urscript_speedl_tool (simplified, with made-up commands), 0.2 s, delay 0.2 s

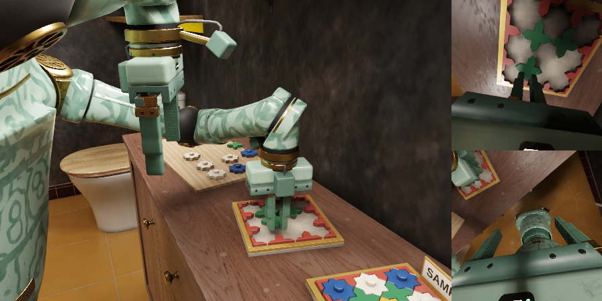R -86 169 457, 0 100 0, -4 0 -100, 110. L 87 374 591, 0 100 0, 99 0 15, 13. Base. Camera 1169, -1 36 93, 100 3 0

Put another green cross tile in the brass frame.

right: speedl(in_tool([0.000, 0.000, 0.000, 0.00, 0.00, 0.00]), a=5)
right: rq_move(0)
left: speedl(in_tool([0.000, 0.000, 0.000, 0.00, 0.00, 0.00]), a=5)
left: rq_move(254)
set_base([0.000, 0.000, 0.00])
